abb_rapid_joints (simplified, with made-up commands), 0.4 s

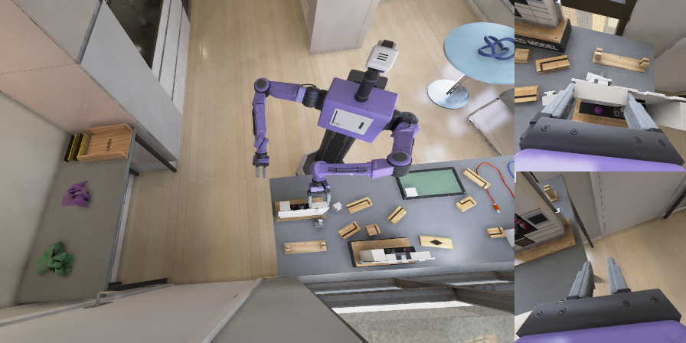R joints 131 86 37 115 67 42 3, 546 -361 137, 62 22 -75, 33 -94 0, 28. L joints 106 5 71 84 36 105 77, 589 7 196, 56 32 -77, 50 -87 0, 84. Torso joints 798. Base. Camera 939 -73 1347, -31 -24 -92, -43 90 -9
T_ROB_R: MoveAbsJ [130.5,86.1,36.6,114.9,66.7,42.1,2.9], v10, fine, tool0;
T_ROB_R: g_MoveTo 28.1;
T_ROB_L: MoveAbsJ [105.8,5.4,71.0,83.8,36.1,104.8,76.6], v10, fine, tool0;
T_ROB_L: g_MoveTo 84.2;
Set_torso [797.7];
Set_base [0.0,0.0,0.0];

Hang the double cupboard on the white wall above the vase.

T_ROB_L: MoveAbsJ [104.5,5.1,70.5,83.6,35.4,104.1,77.7], v30, fine, tool0;
T_ROB_L: g_MoveTo 74.2;
Set_base [0.1,0.0,0.0];
